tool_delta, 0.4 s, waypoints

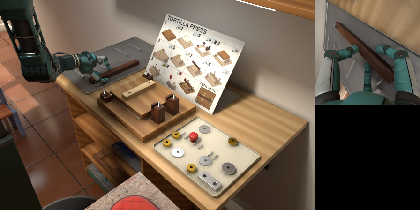R -261 693 1148, 52 73 44, -60 68 -43, 51, tips 0 -34 152, 29 17 152, -30 17 153. Base. Camera 723, -1 61 79, 100 1 0

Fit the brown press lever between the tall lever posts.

R500492493500500500502t500500500i503502500m500500500 B500500500
